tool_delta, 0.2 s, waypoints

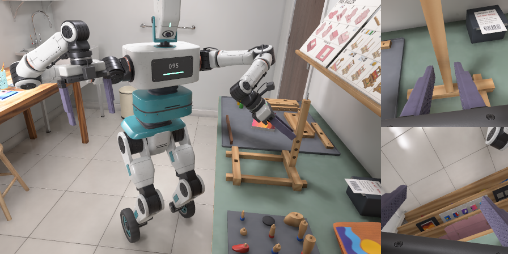R -309 356 799, 10 99 -10, 67 0 74, 128. L 394 455 900, 79 61 -9, -11 0 -99, 35. Base. Camera 1379, 1 44 90, 100 -3 0

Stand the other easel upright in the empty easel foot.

L498495471495497503500
